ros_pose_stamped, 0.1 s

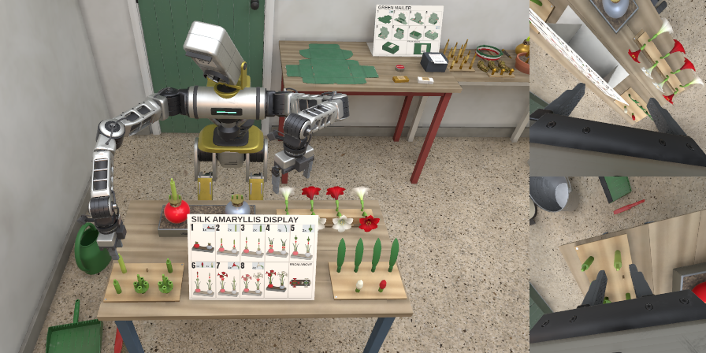R 584 -343 133, 0 0 -100, -100 -2 0, 40. L 500 222 380, 0 0 -100, -57 82 0, 110. Base. Camera 1415 104 1254, -73 3 -68, 1 100 3
right_pose: {position: {x: 0.5837, y: -0.3427, z: 0.1330}, orientation: {x: -0.713, y: 0.701, z: 0.002, w: 0.002}}
right_gripper: {position: 0.0404}
left_pose: {position: {x: 0.5004, y: 0.2221, z: 0.3805}, orientation: {x: 0.300, y: -0.954, z: 0.000, w: 0.000}}
left_gripper: {position: 0.1100}
base: {forward: 0.0000, left: 0.0000, turn_left: 0.000}

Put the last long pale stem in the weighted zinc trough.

right_pose: {position: {x: 0.5836, y: -0.3427, z: 0.1270}, orientation: {x: -0.713, y: 0.701, z: 0.001, w: 0.002}}
left_pose: {position: {x: 0.5004, y: 0.2220, z: 0.3804}, orientation: {x: 0.300, y: -0.954, z: 0.000, w: 0.000}}
base: {forward: -0.0002, left: 0.0000, turn_left: 0.000}
